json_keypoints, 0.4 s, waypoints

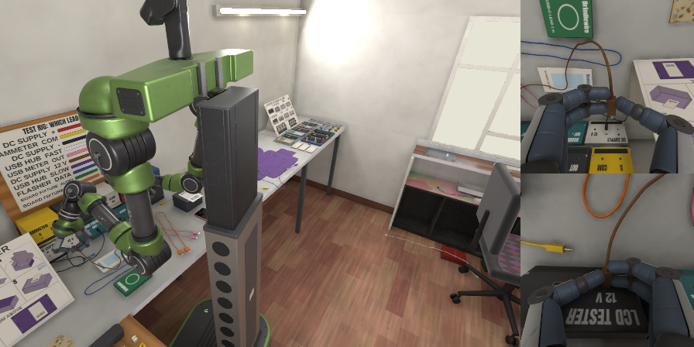R 522 -245 839, 7 -1 -100, 12 99 0, 4, tips 0 -12 126, 12 9 129, -12 10 131. L 420 220 983, 0 0 -100, 34 94 0, 6, tips 0 18 127, 12 -5 129, -12 -5 130. Base. Camera -447 707 1757, 28 -82 -50, -94 -33 2
{"right": {"points": [514.1, -243.0, 958.7, 520.9, -256.4, 839.0, 523.8, -232.6, 838.9], "thumb": [0.0, -11.5, 126.4], "index": [11.5, 9.0, 129.2], "middle": [-11.5, 10.0, 131.4]}, "left": {"points": [420.2, 220.2, 1102.6, 424.3, 232.2, 982.6, 415.5, 208.0, 982.6], "thumb": [0.0, 17.6, 126.7], "index": [11.5, -5.1, 129.4], "middle": [-11.5, -5.4, 130.3]}, "base": [0.0, 0.0, 0.000]}

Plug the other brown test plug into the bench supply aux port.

{"right": {"points": [514.7, -243.0, 960.0, 520.7, -265.1, 840.3, 525.8, -223.9, 840.2], "thumb": [0.0, -20.7, 129.7], "index": [11.5, 19.4, 130.4], "middle": [-11.5, 19.4, 130.2]}, "left": {"points": [483.2, 176.7, 1063.7, 490.1, 184.6, 943.7, 483.1, 165.9, 943.7], "thumb": [0.0, 13.2, 125.2], "index": [11.5, -2.0, 127.1], "middle": [-11.5, 0.2, 126.9]}}
